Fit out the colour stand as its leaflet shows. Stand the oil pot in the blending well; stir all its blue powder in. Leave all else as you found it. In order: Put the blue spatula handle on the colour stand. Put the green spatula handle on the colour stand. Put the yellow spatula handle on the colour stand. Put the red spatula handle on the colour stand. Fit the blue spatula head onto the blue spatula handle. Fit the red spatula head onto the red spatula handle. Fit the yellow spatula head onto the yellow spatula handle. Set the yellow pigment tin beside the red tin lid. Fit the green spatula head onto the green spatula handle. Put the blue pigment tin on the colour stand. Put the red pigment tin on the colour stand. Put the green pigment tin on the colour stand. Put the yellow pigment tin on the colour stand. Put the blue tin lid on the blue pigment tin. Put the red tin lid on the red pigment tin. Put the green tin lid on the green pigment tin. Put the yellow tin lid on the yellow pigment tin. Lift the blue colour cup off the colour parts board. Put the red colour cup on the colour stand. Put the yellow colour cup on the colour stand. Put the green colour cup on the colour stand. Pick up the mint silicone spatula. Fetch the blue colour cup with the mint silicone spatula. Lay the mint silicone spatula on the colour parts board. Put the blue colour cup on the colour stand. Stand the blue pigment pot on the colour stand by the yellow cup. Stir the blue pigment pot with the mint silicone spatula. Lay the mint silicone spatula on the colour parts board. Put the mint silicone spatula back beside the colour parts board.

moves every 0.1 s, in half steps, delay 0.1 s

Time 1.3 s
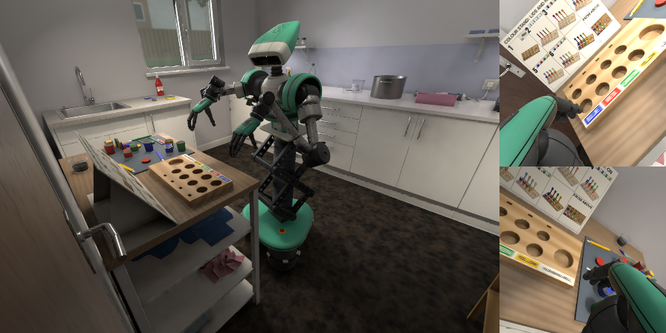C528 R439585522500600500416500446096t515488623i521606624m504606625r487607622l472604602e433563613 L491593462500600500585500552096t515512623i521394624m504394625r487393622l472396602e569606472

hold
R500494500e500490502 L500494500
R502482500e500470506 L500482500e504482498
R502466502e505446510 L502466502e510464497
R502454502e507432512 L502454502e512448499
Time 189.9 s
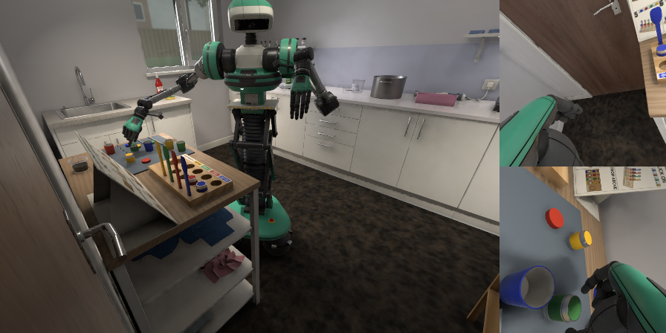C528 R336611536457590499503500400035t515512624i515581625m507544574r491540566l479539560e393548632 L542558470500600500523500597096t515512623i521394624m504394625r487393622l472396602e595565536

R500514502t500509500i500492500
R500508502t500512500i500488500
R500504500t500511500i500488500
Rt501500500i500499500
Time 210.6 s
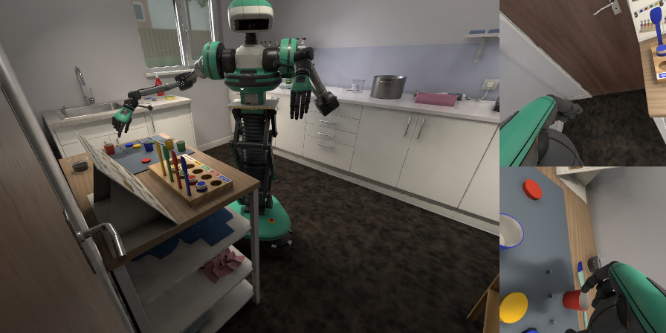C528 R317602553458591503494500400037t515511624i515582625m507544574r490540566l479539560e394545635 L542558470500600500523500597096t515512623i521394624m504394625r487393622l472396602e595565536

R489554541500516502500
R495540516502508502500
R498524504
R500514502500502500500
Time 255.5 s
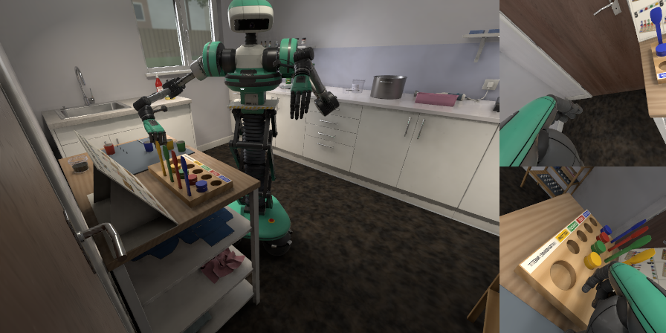C528 R386603502495599490570497429038t515510624i514583625m507544574r490541565l478540558e381544606 L542558470500600500523500597096t515512623i521394624m504394625r487393622l472396602e595565536

R429496585508534493500m500500501r500499501
R430496587508534495500
R428498589508534495500l501499501
R426498591508536495500
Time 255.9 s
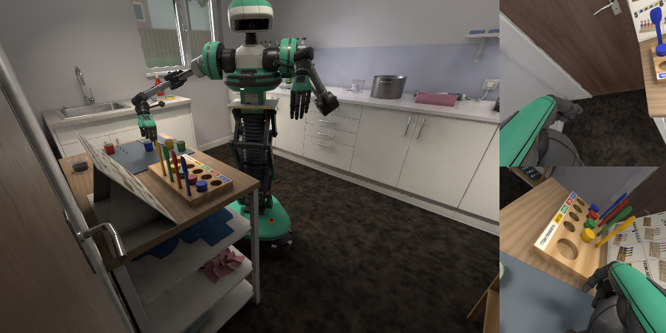C528 R372601520497600495551497414038t515510624i514583625m507544574r490540566l478540559e384541621 L542558470500600500523500597096t515512623i521394624m504394625r487393622l472396602e595565536

R426500589508534495500
R431504583506530496500
R448508564506524496500
R467512542504516498500
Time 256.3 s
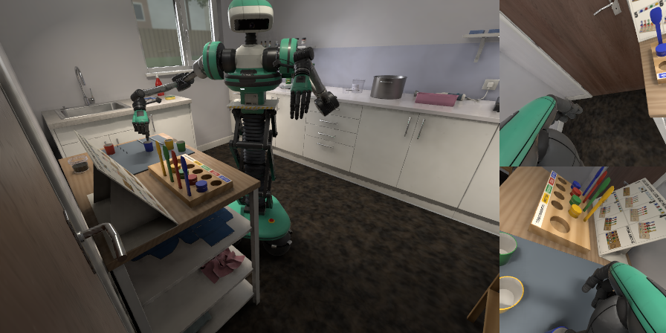C528 R357601537499600498530499405038t515510624i514583625m507544574r490540566l479539559e390545630 L542558470500600500523500597096t515512623i521394624m504394625r487393622l472396602e595565536

R481510523504508500500
R489508513
R494504506502502500500
R498502504
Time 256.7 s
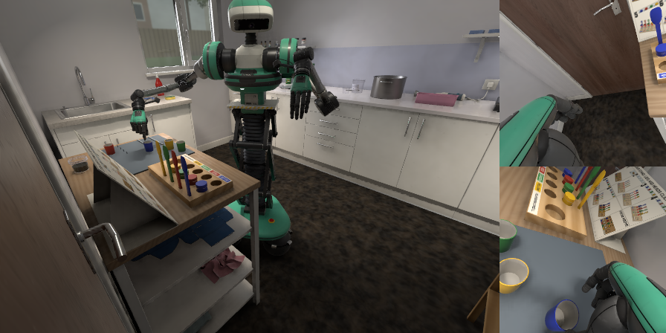C528 R353603541500600500525500403038t515510624i514583625m507544574r490540566l479539559e391546631 L542558470500600500523500597096t515512623i521394624m504394625r487393622l472396602e595565536

hold
hold
hold
R500514500
R502528500e500502498
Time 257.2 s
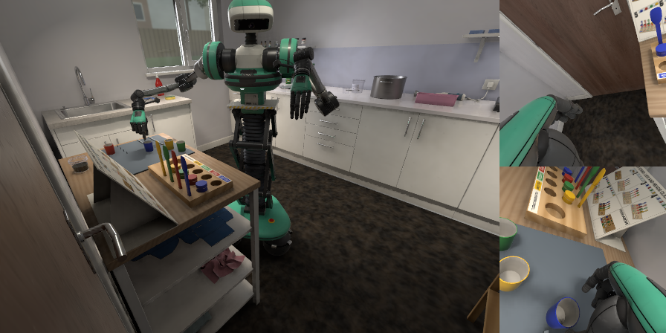C528 R353603542500600501525501403038t515510624i514583625m507544574r490540566l479539559e391546631 L542558470500600500523500597096t515512623i521394624m504394625r487393622l472396602e595565536

R502536500e502504498
R500536500498500500500e502506498
R500532500
R500526500t500503500i501497500
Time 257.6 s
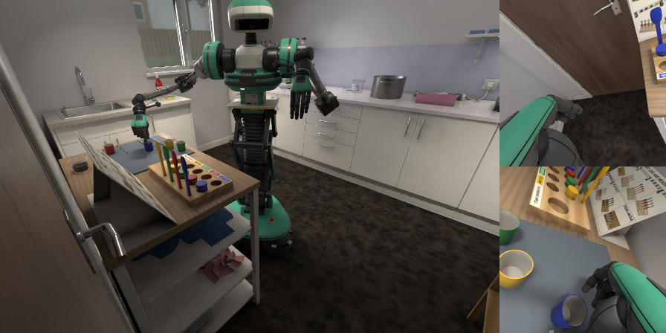C528 R354610542500600500525500403038t515510624i514583625m507544574r490540566l479539559e391547630 L542558470500600500523500597096t515512623i521394624m504394625r487393622l472396602e595565536

R500516500t500508500i501491500
Rt500512500i501487500
R500502500t500511500i500488500
R500500500t500506500i500497500
